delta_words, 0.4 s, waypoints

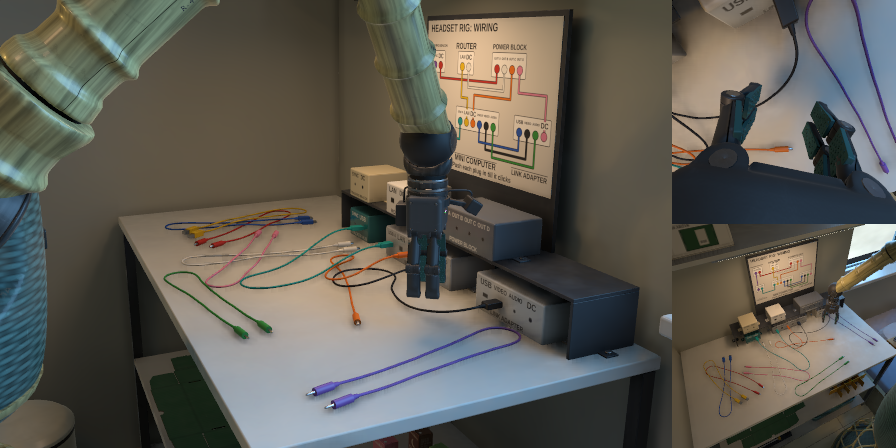R 146 389 1101, 2 100 0, -27 1 -96, 66. Camera 464, 0 26 97, 100 1 0

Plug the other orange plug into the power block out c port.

R left 73 up 2 away 13 cw 38
